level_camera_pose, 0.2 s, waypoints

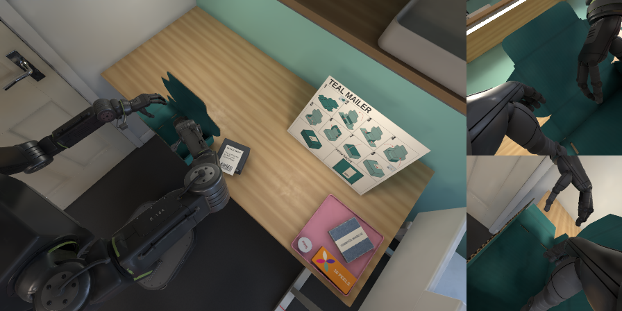R -205 859 421, 9 99 10, -62 -2 78, 78, tips 12 -6 105, 18 85 106, 3 85 105, -10 86 102, -23 85 87. L -317 819 508, 48 86 17, -71 50 -50, 71, tips 13 2 105, 18 -81 105, 3 -81 105, -10 -81 102, -23 -79 90. Base. Camera 1736, 1 94 34, 100 -1 0
R449715355509599510438498578078t500500500i500500500m500500500r500500500l500500500 L421705377548586517429550450071t500500500i500500500m500500500r500500500l500500500 B500500500

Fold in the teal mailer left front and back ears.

R449727357511599512437498577078m500501500 L409706395542591503426535442070i500500499m500501500l499497499
